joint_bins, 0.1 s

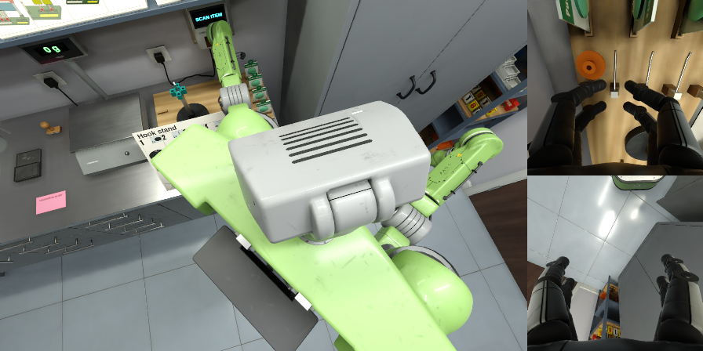R joints 2 8 69 32 126 140 34, 579 -210 142, 0 0 -100, 0 100 0, 126, tips 18 -74 147, 18 74 147, -18 74 147, -18 -74 147. L joints 57 40 31 25 38 -117 40, 398 696 88, -1 2 -100, -52 -85 -1, 25, tips 18 21 147, 18 -20 146, -18 -21 146, -18 21 146. Torso joints 822. Base. Camera -47 20 1032, 21 23 -95, 69 -73 -2

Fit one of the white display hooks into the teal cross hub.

128 128 128 128 128 128 128 255 128 128 128 128 128 128 128 128 128 128 128 128 128 129 127 128 128 128 128 51 128 128 128 128 128 128 128 128 128 128 128 128 128 128 128 128
